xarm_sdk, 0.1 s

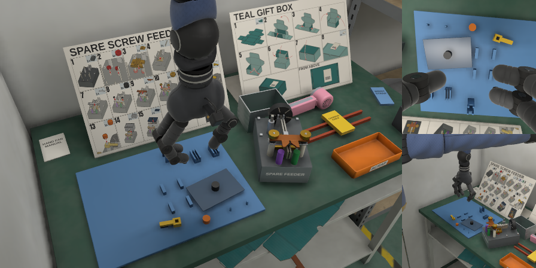R 650 -162 190, -1 0 -100, 32 95 -1, 53, tips 0 -39 168, 15 36 163, -15 36 164. Base. Camera 268 198 734, 52 -51 -69, -69 -72 0
arm.set_servo_cartesian([650.1, -162.4, 190.2, -179.7, -0.5, 161.1])
arm.set_gripper_position(296)
arm.move_thumb(0.0, -39.5, 167.8)
arm.move_index(15.2, 36.2, 163.2)
arm.move_middle(-15.2, 36.0, 163.8)
base.move(0.0, 0.0, 0.0)

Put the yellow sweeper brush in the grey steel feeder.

arm.set_servo_cartesian([650.7, -121.4, 167.7, -179.9, -0.4, 150.6])
arm.set_gripper_position(300)
arm.move_thumb(0.0, -38.9, 165.3)
arm.move_index(15.2, 37.1, 163.3)
arm.move_middle(-15.2, 36.9, 163.3)
